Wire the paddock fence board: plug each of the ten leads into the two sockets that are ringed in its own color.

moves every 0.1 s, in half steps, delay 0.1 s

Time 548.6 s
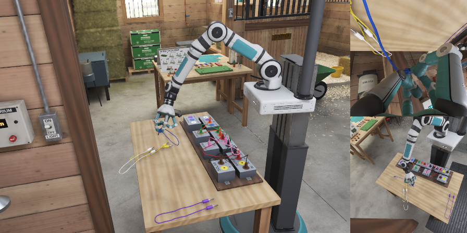C525 R470675583471580448469441426026t500528600i526491608m508510645r483514648l474492609e553545610

R503498501 B499499500
B493494500
B482486500
B471477500
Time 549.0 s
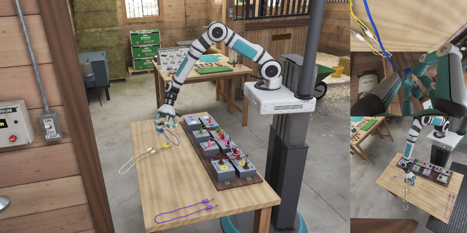C525 R473676585472581448469441425026t500528599i526491608m508510645r483514648l474492609e556545613

B464470501
B463469501
B467473500
B477482500
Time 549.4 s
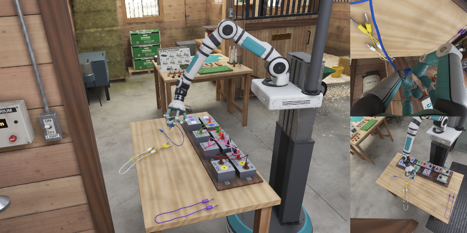C525 R490674599471580448470440426026t500528599i526491608m508510645r483514648l474492609e571545626

B489492500
hold
hold
hold
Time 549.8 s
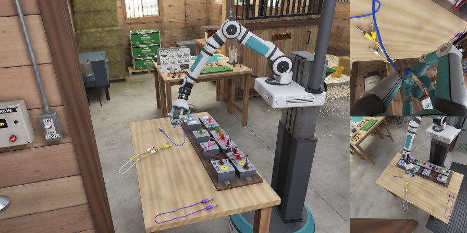C525 R492675600471580448470441426026t500528599i526491608m508510645r483514648l474492609e574546628

hold
hold
hold
hold
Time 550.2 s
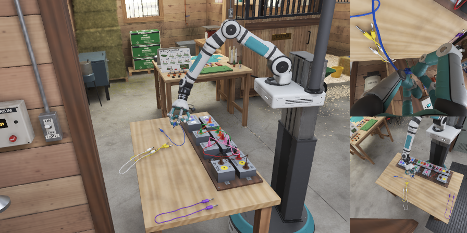C525 R492675600471580448470441426026t500528599i526491608m508510645r483514648l474492609e574545628

hold
R510478518510508509500
R518462536522514516500
R525460548529518518500
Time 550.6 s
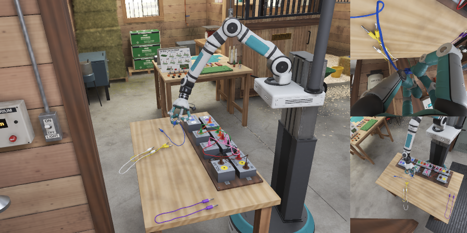C525 R492672603466582453469443424026t500528600i526491608m508510645r483514648l474492609e576543627

R528474555530518513500
R527482558533516510500
R525486559534516507500
R527488558535516505500
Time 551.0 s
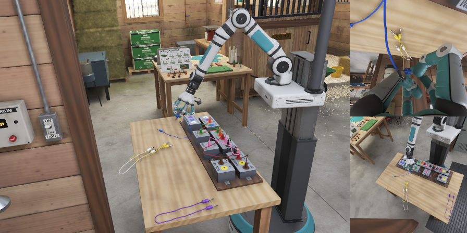C525 R498667617453586482463461416026t500528599i526491608m508510645r483514648l474492609e588530625

R527492558534516503500
R525494559535516500500
R526496561536514497500
R528498560534514494500
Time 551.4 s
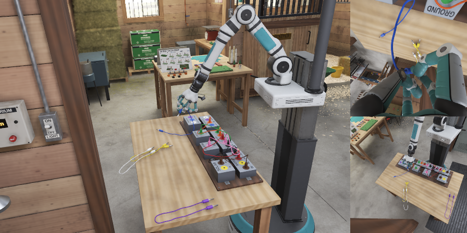C525 R503665629451587506454481413026t500528600i526491608m508510645r483514648l474492609e591527624

R525498559533514490500
R525500557534516488500
R523500558533516486500
R522500556530516483500
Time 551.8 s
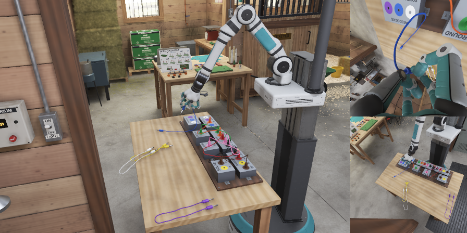C525 R509665644462585536443509418026t500528599i526491608m508510645r483514648l474492609e591528622

R522502556529516481500
R522504556526518480500
R521506554525518478500
R519506555523520477500
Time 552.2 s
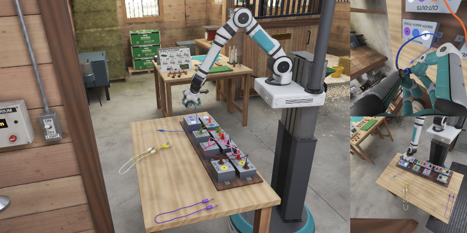C525 R514666657481580556437534430026t500528600i526491608m508510645r483514648l474492609e585533622

R519508553520522476500
R519512553517522475500
R520516550515522474500
R515524546512524473500
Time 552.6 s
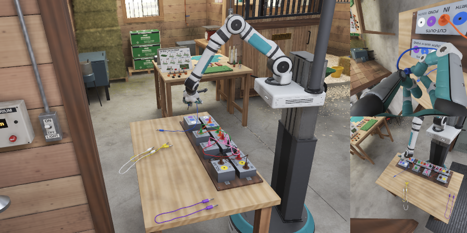C525 R519669669506574567435555447026t500528599i526491608m508510645r483514648l474492609e576542624

R512534538510522474500
R506548524507520471500
R502558510503518472500
R501562502503512481500
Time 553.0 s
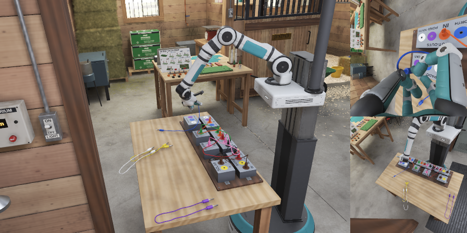C525 R520677674530567568441569459026t500528599i526491608m508510645r483514648l474492609e568554626

R502558499500504491500
R504544498
R503528501499498498500
R503514501
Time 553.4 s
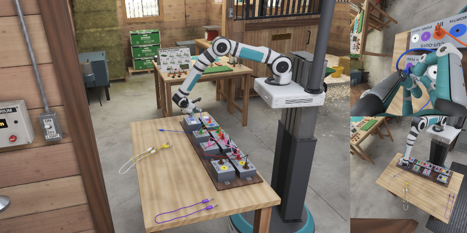C525 R521689674537564568444573461026t500528599i526491608m508510645r483514648l474492609e562568627

hold
hold
hold
R501498502504500500500
R500500500506500499500
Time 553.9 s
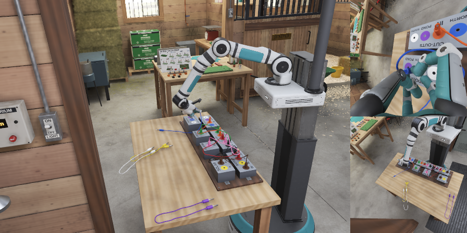C525 R521690674537563568445574461026t500528599i526491608m508510645r483514648l474492609e561570627

R502504499504500500500
R503504501
R503506501
R501508502
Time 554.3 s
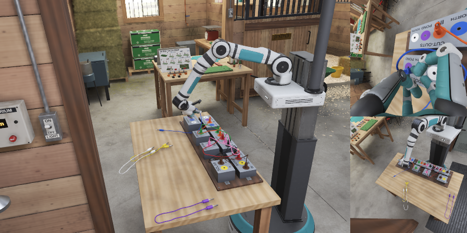C525 R521691674537561570445575463026t500528600i526491608m508510645r483514648l474492609e560572626

R501510502
R503512501
hold
hold
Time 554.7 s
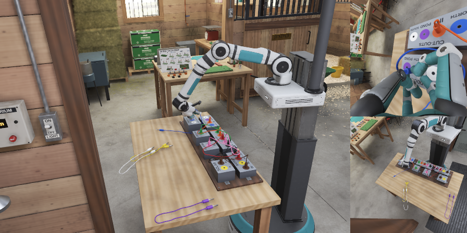C525 R521694674537561570445575463026t500528599i526491608m508509645r483514648l474492609e560574626

hold
hold
Rm503505500r497505500
hold
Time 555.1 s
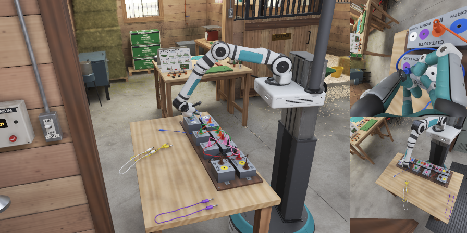C525 R521693674537561570445575463027t500528600i526491608m508510645r482514649l474492609e560574626

Rm503505500r497505500
Rm503504500r497505499
Rt500500501m503505500r499506499
Rm503505500r500507499
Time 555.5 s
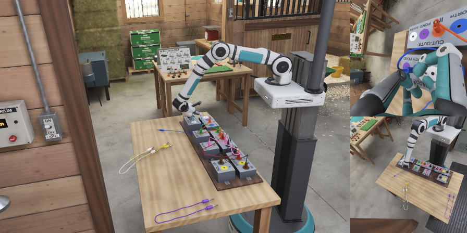C525 R521693674537561570445575463034t500528599i526491608m511515645r479519648l474492609e560574626

Rm503505500r500507499
Rm504506501
Rm505507501
Rt500500499m505507502r500502500
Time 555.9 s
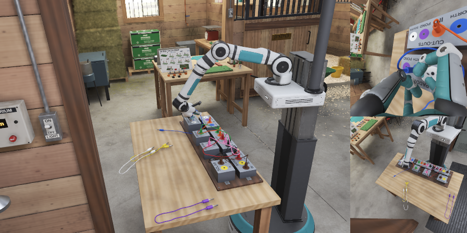C525 R521693674537561570445575463044t500528601i526491608m516522645r479527647l474492609e560574626

Rm504506501
Rm503504501
R503496501498500501500
R503484503490502507500
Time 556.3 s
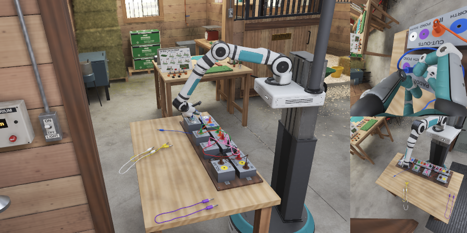C525 R521693673537562570445575463049t500528599i526491608m520528647r479528647l474492609e560573626

R502472504481506512500t500500501
R502472504475508517500
R503478503471508519500
R502480506469508520500
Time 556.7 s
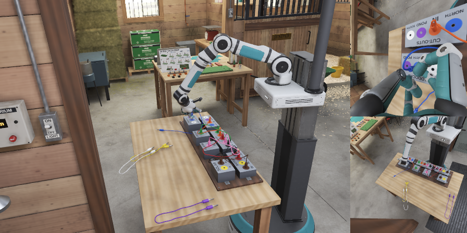C525 R521689674532577556435560454049t500528600i526491608m520528647r480528647l474492609e565561631

R502482506469508520500
R502482504469508520500
R502482504471508519500
R501482506472508521500
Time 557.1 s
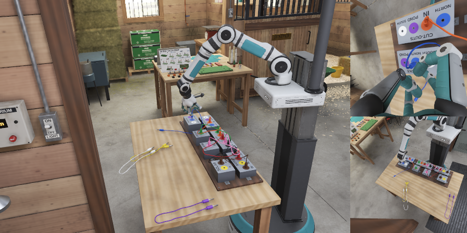C525 R520685674522591535424539447049t500528601i526491608m520528647r480528647l474492609e572551637

R501484506470508522500
R500484504469508520500
R500484504471508519500
R498486505471508519500
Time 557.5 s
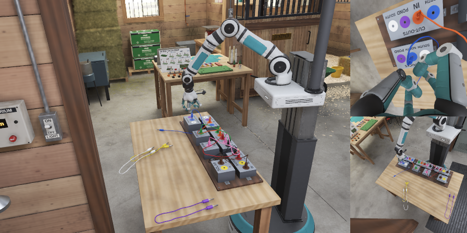C525 R519683674510598516418517446049t500528600i526491608m520528647r480528647l474492609e577545642

R499488507471506519500
R500492504481504512500
hold
hold
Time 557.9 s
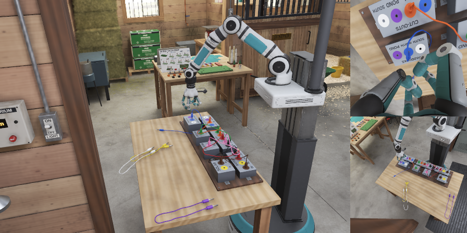C525 R518681675500600500415500448049t500528601i526491608m520528647r480528647l474492609e581542648

R502498499
hold
hold
Rt500489523m498497500r503497500
Rt500478535
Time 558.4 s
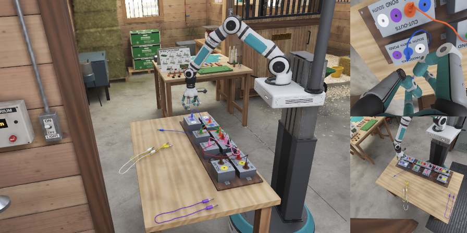C525 R518681675500600500415500448049t500528600i526491608m520528647r480528647l474492609e581542648

Rt500479529m498497500r502497500
Rt500483513
Rt500485506
Rt500483506
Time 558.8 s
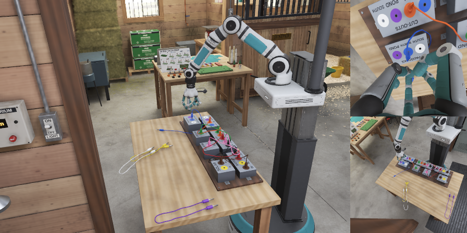C525 R518681675500600500415500448029t500505633i526491608m518525647r482525647l474492609e581542648

Rt500481508
Rt500480507
Rt500483504
Rt500490501
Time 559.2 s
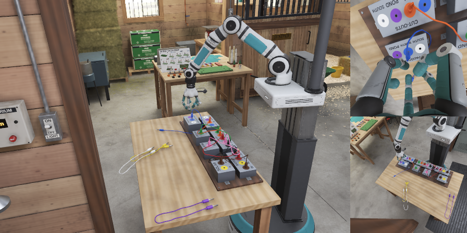C525 R518681675500600500415500448035t500486641i526491608m518525647r482525647l474492609e581542648

hold
Rt500497501
Rt500493504
hold
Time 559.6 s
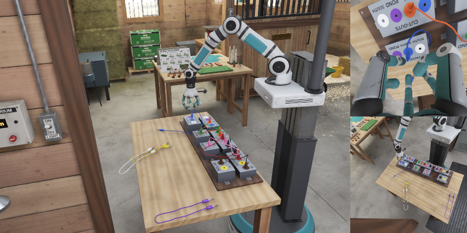C525 R518681675500600500415500448042t500475642i526491608m518525647r482525647l474492609e581542648

Rt500496503
R502498499
hold
hold
R502524499
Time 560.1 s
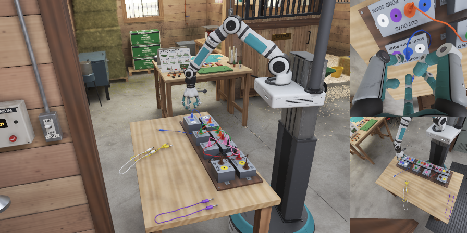C525 R518681674500600500415500448045t500469647i526491608m518525647r482525647l474492609e581542648

R502546499
R502546499
R502530499
R504514500
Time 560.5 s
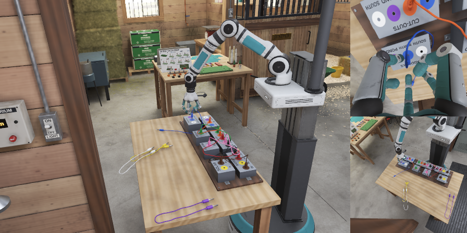C525 R518689674500600500415500448045t500470647i526491608m518525647r482525647l474492609e578547649

hold
hold
hold
Rt500510500m494492500r506492500
Rt500512502m495493501r505493501
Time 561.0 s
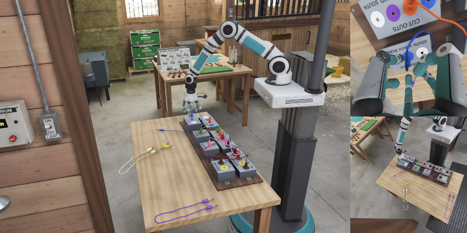C525 R518691674500600500415500448045t500470647i526491608m518525647r482525647l474492609e577548650

Rt500512502m495493501r505493501
Rt500513499m495493500r505493500
Rm495493500r505493500
Rm494492499r506492499
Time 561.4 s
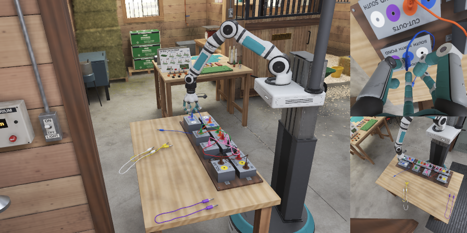C525 R518691674500600500415500448024t500483648i526491608m513517648r487517648l474492609e577548650

Rm494491498r507491498
Rt500503500m493490496r507490496
Rt500504500
Rm495495497r504495497
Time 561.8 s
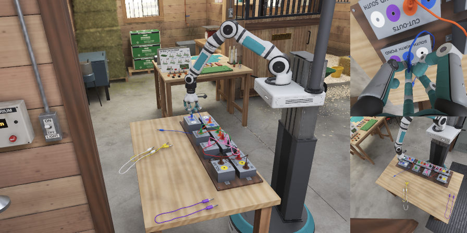C525 R519691675500600500415500448005t500489647i526491608m507508647r494508647l474492609e577548650

Rt500505498m493492495r506493495
Rm490489492r509491493
R502500499t500505496m488488489r511488490
R502504499t500505494m487487488r512487488
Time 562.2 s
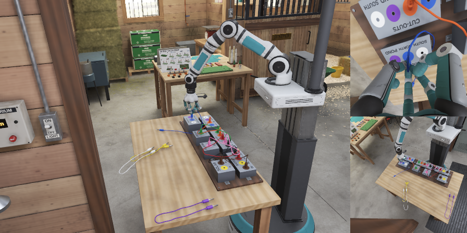C525 R519690675500600500415500448001t500489648i526491608m505506646r495505646l474492609e577548650

R502510499t500506493m487488488r513488488
R502514499t500508492m486488488r514489488
R502518499
R504522500t500507500m497501499r503501500
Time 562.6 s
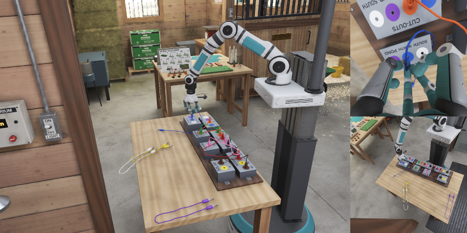C525 R518692674500600500415500448001t500486646i526491608m505503645r495503644l474492609e577549650

R504522500t500513499
R506526499t500514498m496502499r504502500
R504528500t500514497m494498497r506500497
R502526499t500513495m492494495r508496495
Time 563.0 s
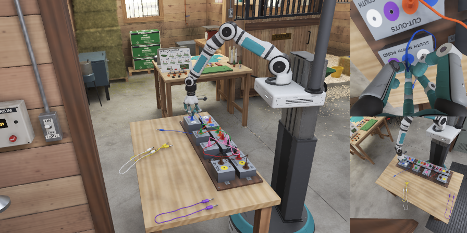C525 R519696675500600500415500448002t500491648i526491608m505508646r496507646l474492609e575552651

R501524497t500511493m490490492r509493493
R498516496t500505493m490487491r508491493
R498504496
R501498497
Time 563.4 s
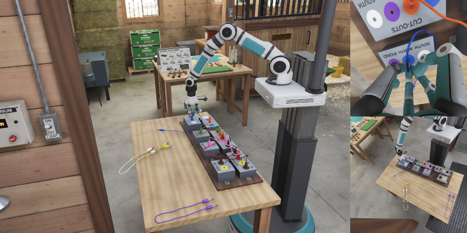C525 R519696675500600500415500448002t500491648i526491608m504508646r495507646l474492609e575552651

R502494499t500500499m498497498r503498499
R504492498t500502499m497496497
Rt500504499m497497497
Rt500506498m495495496r503497498
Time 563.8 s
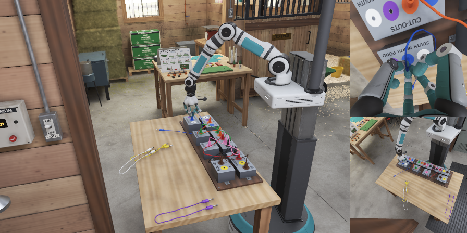C525 R518695674500600500415500448002t500488647i526491608m505506646r495505646l474492609e575551651

Rt500508497m495495496r505496496
Rt500510496
Rt500510495
Rt500489498m505507501r495507501
hold
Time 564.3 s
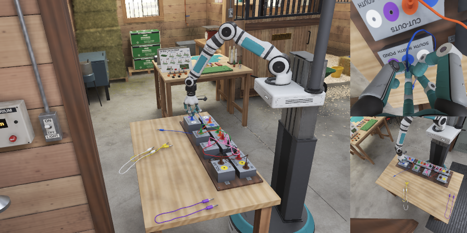C525 R519695674500600500415500448003t500489647i526491608m505507646r495507646l474492609e576551651

Rt500489498m506507501r494507501
Rt500485499m505507500r495507500
Rt500488501m505507500r495507500
Rt500492501m505507500r495507500
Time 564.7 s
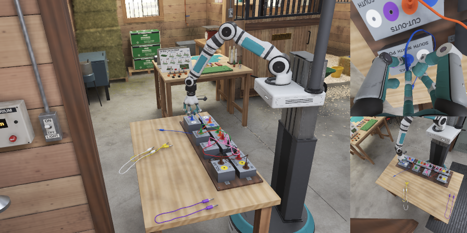C525 R519695674500600500415500448025t500474645i526491608m510514646r489514646l474492609e576551650

Rt500498501m506508500r495508500
Rm505508501r495508500
Rm504506501
hold
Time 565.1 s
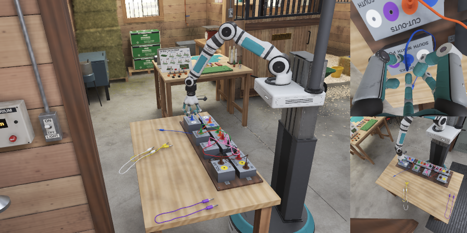C525 R519695674500600500415500448042t500469646i526491608m516522646r483522646l474492609e576551650

hold
R501468502
R501438502
R504426498
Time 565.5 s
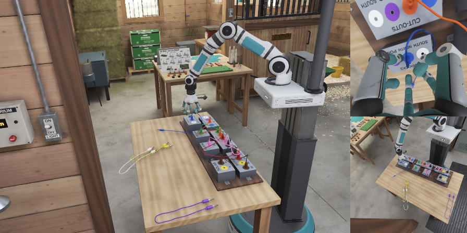C525 R518688675500600500415500448046t500469646i526491608m518525647r482525646l474492609e578547649

R504428498
R502426499
R502432499
R502458499
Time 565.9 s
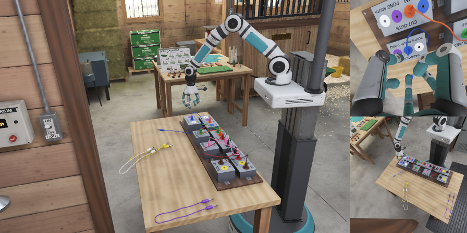C525 R519673674500600500415500448046t500469646i526491608m518525647r482525646l474492609e585538647

hold
hold
hold
R503498501 B500499500
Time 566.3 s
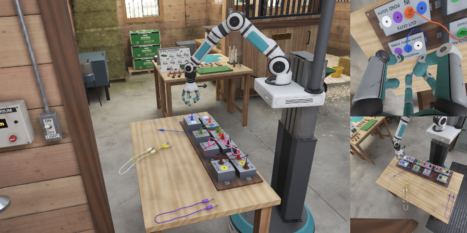C525 R518672674500600500415500448046t500469646i526491608m518525647r482525646l474492609e586537646

B498492500
B494480500
B491468499
B488459499
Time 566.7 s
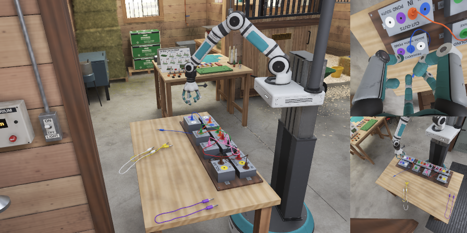C525 R520671681500600500415500448046t500469646i526491608m518525647r482525646l474492609e588537654

B487456499
B488459499
B491467499
B494480500
